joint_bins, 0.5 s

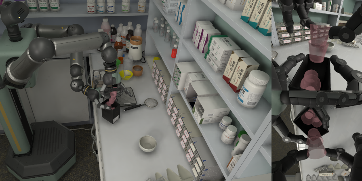R joints 148 31 -145 91 -82 33 117, 553 -387 177, 6 -24 -97, 99 17 2, 28, tips 0 -23 129, 23 82 144, 0 22 130, -23 90 139. L joints 106 -20 -113 86 -17 -59 -133, 547 -376 124, 77 -63 -11, -63 -78 1, 55, tips 0 39 145, 23 -102 130, 0 -34 147, -23 -101 131. Torso joints 578. Camera 434 -1273 992, 20 74 -65, 98 -20 7

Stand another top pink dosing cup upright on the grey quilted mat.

128 128 128 128 128 128 128 24 128 128 128 128 128 128 128 128 128 128 128 128 126 136 155 133 94 134 119 103 128 127 128 128 128 128 128 128 128 128 128 128 128
